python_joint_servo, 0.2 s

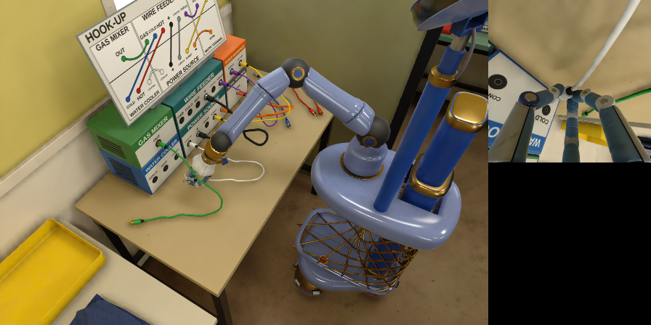R joints -8 52 43 91 -76 32 -29, 590 369 865, 45 26 -85, -49 87 0, 9, tips 0 -18 149, 4 9 145, -6 9 146. Torso joints 501. Base. Camera -32 928 1911, 36 -53 -76, -85 -52 -4
arm.servo_j([-0.140, 0.908, 0.744, 1.581, -1.318, 0.564, -0.508])
arm.gripper.move(0.009)
arm.move_thumb(0.000, -0.018, 0.149)
arm.move_index(0.004, 0.009, 0.145)
arm.move_middle(-0.006, 0.009, 0.146)
torso.move(0.501)
base.move(0.000, 0.000, 0.000)

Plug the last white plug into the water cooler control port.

arm.servo_j([-0.134, 0.902, 0.755, 1.577, -1.299, 0.576, -0.528])
arm.gripper.move(0.042)
arm.move_thumb(0.000, 0.022, 0.123)
arm.move_index(-0.028, -0.016, 0.111)
arm.move_middle(0.028, -0.016, 0.110)
